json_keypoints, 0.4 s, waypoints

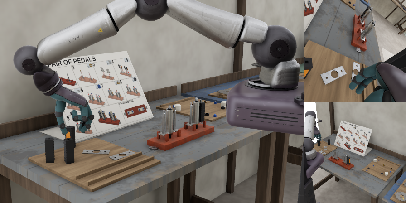R 570 210 909, -1 -1 -100, -59 -81 1, 37, tips 15 21 125, 24 72 126, 6 72 125, -10 40 66, -22 39 59. Base. Camera -82 1117 1261, 40 -89 -24, -91 -41 1
{"arm": {"points": [571.1, 211.2, 1029.2, 586.5, 232.8, 908.8, 553.2, 187.1, 909.7], "thumb": [15.4, 20.9, 124.6], "index": [24.2, 72.5, 125.8], "middle": [6.4, 72.4, 125.3], "ring": [-9.9, 40.2, 65.7], "little": [-21.6, 39.4, 59.2]}, "base": [0.0, 0.0, 0.000]}

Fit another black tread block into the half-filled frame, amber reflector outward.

{"arm": {"points": [577.8, 223.8, 1023.2, 594.1, 246.1, 903.0, 560.3, 200.2, 903.4], "thumb": [15.5, 21.0, 124.6], "middle": [6.3, 72.8, 125.2], "ring": [-9.9, 40.2, 65.8], "little": [-21.4, 39.4, 59.3]}, "base": [0.0, -0.1, 0.000]}
